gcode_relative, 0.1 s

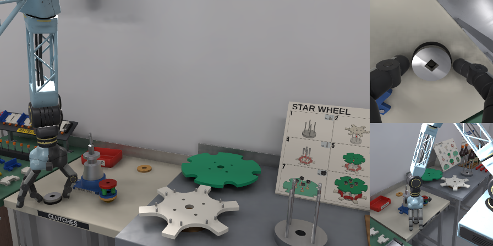R 533 100 24, -1 1 -100, -66 75 2, 60, tips 0 -43 175, 30 96 175, 0 41 178, -30 97 175. Base. Camera -260 -703 595, 88 37 -29, 39 -92 1

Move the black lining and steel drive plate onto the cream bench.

G91 G1 X-0.6 Y0.1 Z8.5 A0.0 B0.0 C0.0 S71.6
M100 (thumb) 0.0 1.5 0.2
M100 (index) 0.0 1.4 -0.7
M100 (middle) 0.0 -2.2 0.0
M100 (ring) 0.0 1.5 -1.8
